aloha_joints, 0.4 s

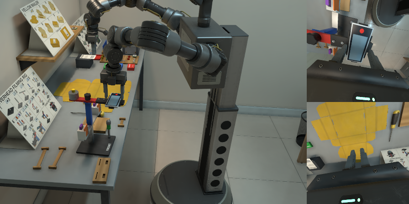R joints 118 27 -130 73 -72 31 140, 619 -341 298, 0 0 -100, 13 99 0, 15. L joints 123 30 -119 108 -70 23 61, 510 235 306, 0 0 -100, -97 25 0, 63. Torso joints 770. Base. Camera 519 1489 1002, -13 -85 -50, -99 13 4
[2.139, 0.520, -2.082, 1.888, -1.216, 0.398, 1.058, 0.58, 2.055, 0.479, -2.266, 1.282, -1.250, 0.539, 2.440, 0.14, 0.770, 0.000, 0.000, 0.000]

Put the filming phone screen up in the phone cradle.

[2.256, 0.671, -2.180, 1.847, -1.282, 0.461, 0.826, 0.58, 2.053, 0.480, -2.266, 1.283, -1.249, 0.537, 2.441, 0.14, 0.772, 0.000, 0.000, 0.000]
